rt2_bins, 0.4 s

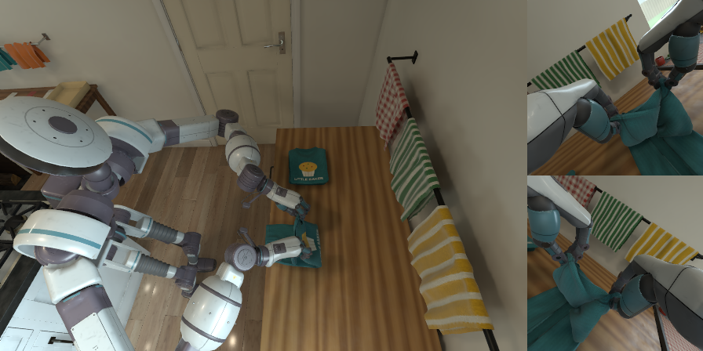R 733 -96 952, 36 11 -93, 90 24 38, 0, tips 22 51 151, 30 70 155, 6 67 153. L 732 60 955, 37 -9 -92, -89 23 -38, 0, tips 23 -52 150, 30 -72 154, 6 -67 153. Base. Camera 740 -410 1886, -15 57 -81, 99 9 -12

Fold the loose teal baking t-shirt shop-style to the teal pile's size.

0 128 128 128 128 128 128 255 128 128 128 128 128 128 128 128 128 128 128 128 128 128 128 255 128 128 128 128 128 128 128 128 128 131 128 128
